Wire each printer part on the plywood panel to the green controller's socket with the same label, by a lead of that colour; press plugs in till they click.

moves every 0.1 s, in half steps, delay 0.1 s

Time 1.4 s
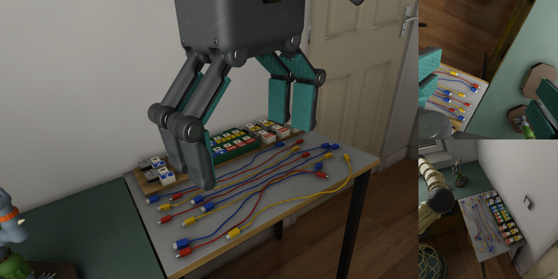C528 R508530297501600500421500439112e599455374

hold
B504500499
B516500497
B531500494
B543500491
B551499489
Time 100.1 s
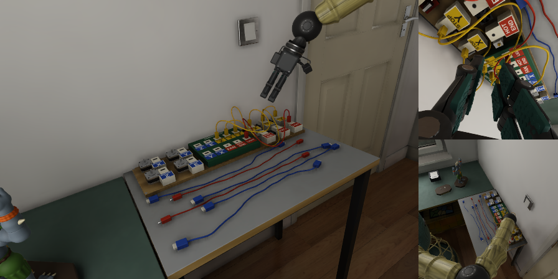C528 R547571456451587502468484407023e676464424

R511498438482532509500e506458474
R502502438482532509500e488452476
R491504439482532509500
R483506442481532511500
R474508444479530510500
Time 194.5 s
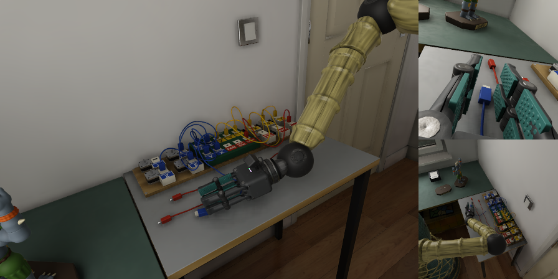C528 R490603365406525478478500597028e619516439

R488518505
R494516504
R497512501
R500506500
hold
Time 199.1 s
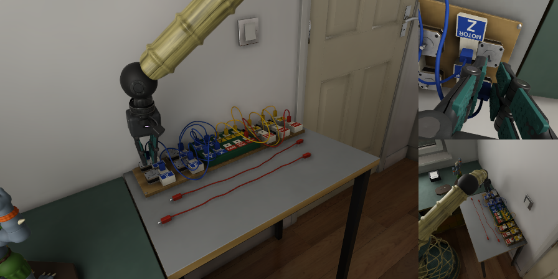C528 R445590406485597516411493456016e556471393

R522526563507494495500
R536526536505498498500
R533520515
hold
hold
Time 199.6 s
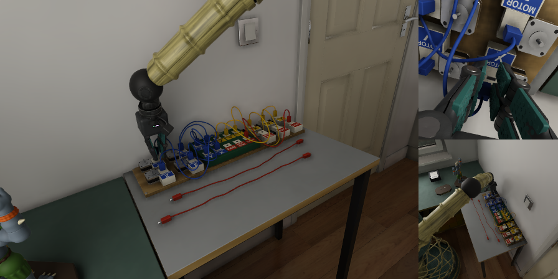C528 R450597420488597522413500451016e557475397

R500500500
hold
hold
R500504500
R496508498
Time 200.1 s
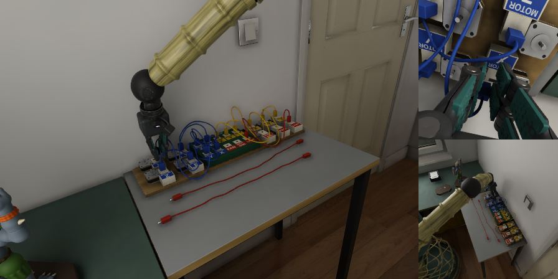C528 R450597420488597522413500451016e557475397

R486508493
R479502489
hold
R499500497
R504502500
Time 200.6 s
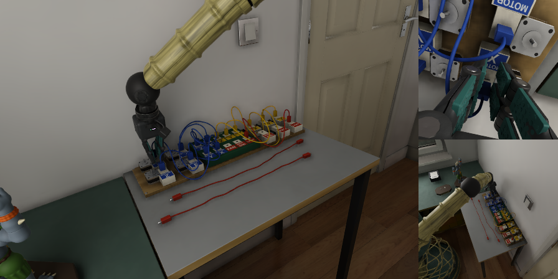C528 R447598419488597522413500451016e555477395

R503506499e504508509
R501514498e500514509
R501522498498500499500e497516505
R501530498496500498500
R501532498493500496500
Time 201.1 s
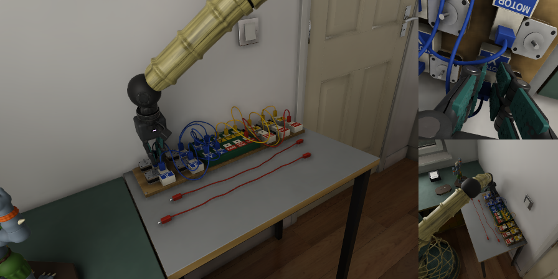C528 R447599419487597522413500451016e555479396

R501526498
R500520500
R500510500498500499500
R500502500500500500500
R500500500
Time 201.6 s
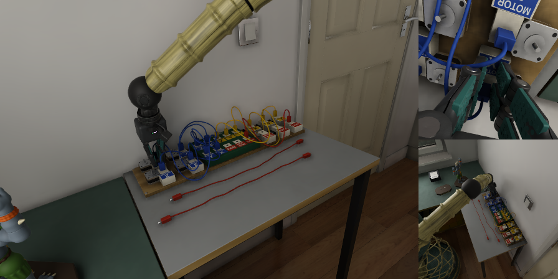C528 R447601419488597521413500451016e555479396

hold
hold
R500498500500500500510
R500498500500500500509
hold
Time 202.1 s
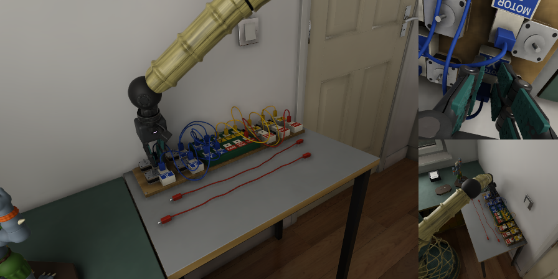C528 R447600419488597521413500451025e555479396

R500500500
R501486498497500501500
R502462496491502500500
R505430496482506500500e533486528
R505406494474510498500e544486536
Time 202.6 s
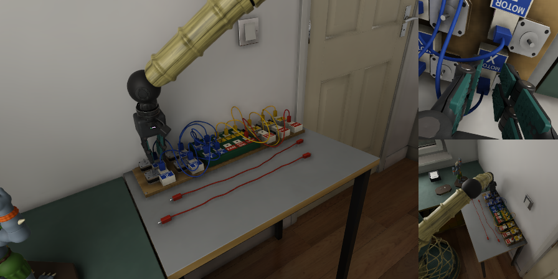C528 R447593418488598515412496453025e559476399

R505394491470510498500e545486534
R505392485467512499500e542484528
R511398479467514499500e539484524
R518408469466516496500e536486523
R523424455464518495500e536488523
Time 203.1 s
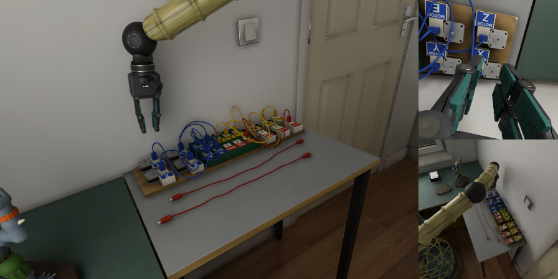C528 R450566413490599488407486467025e570472406

R528446445464520495500e537490524
R533466436465522493500e541496525
R535484430467524494500
R535498435467524494500
R531508444468524493500
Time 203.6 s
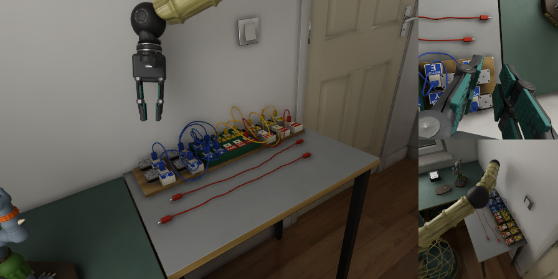C528 R458557399489593464402484489025e578469411

R527516455468526493500
R524524463470528494500
R520528470471528494500e532536534
R519530476472528493500e532540534
R517534480474530494500
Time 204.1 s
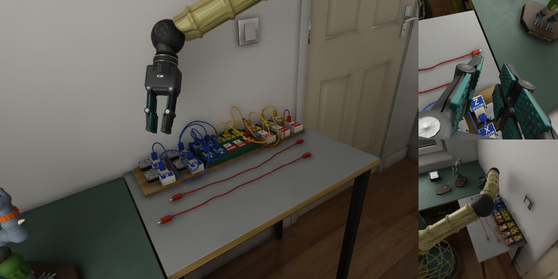C528 R464562388482581444402490517025e587474418

R515536483475532496500
R514538487475532496500
R514542489477532497500
R513544491479532498500
R515544492479532501500
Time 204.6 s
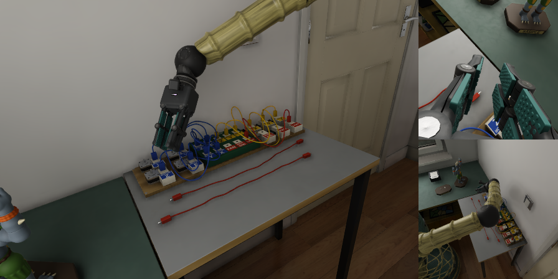C528 R468573385467568435411501546025e596483426

R514546494480534503500e550556534
R514548494481534506500e556564535
R514548494481534511500e555570533
R514548494482532513500e561576531
R512550495485532517500e563598530
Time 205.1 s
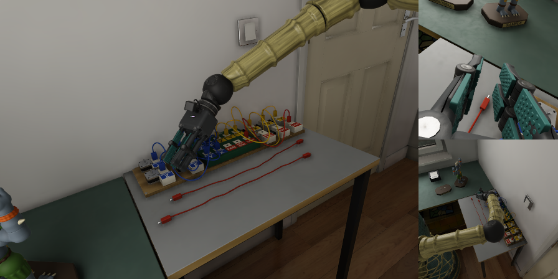C528 R471585383444554437429507570025e609498435

R510552498486530520500
R505548503488528523500
R500542504490524524500e558636509
R497538505492518525500e552636499
R497534505494514524500e547636491
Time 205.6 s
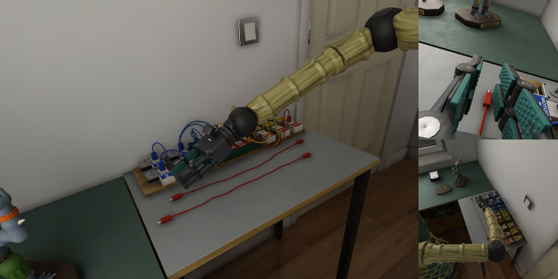C528 R473598383420533450448504585025e627535440

R497528505498512521500
R498516504
R498504499500502504500
hold
hold
